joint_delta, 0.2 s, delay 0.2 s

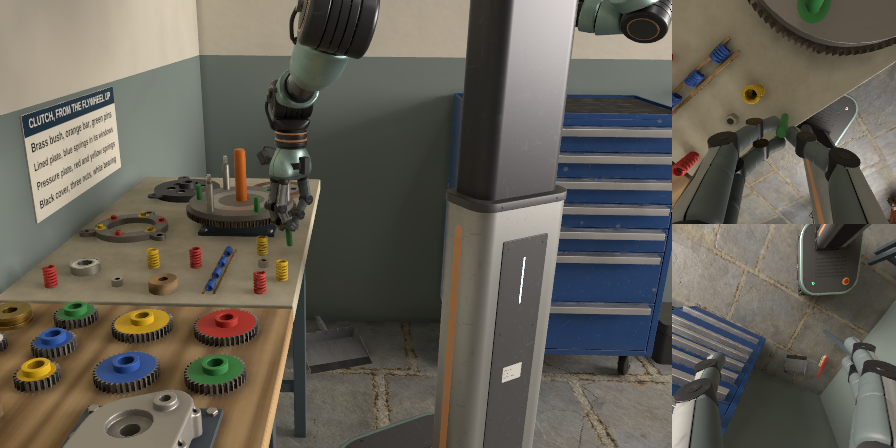R joints -23 51 132 46 -96 -58, 300 -339 227, 0 0 -100, 0 100 0, 126, tips 0 -75 146, 12 74 147, -12 74 147. L joints -52 23 122 14 -69 124, 128 314 63, -1 3 -100, 35 -94 -3, 1, tips 0 10 145, 12 -12 147, -12 -5 145. Torso joints 917. Base. Camera -925 785 455, 83 -45 -32, -47 -88 1

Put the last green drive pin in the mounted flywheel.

Rt500500500i500500500m500500500 L637506556535313590499t500496499i500507498m500500500
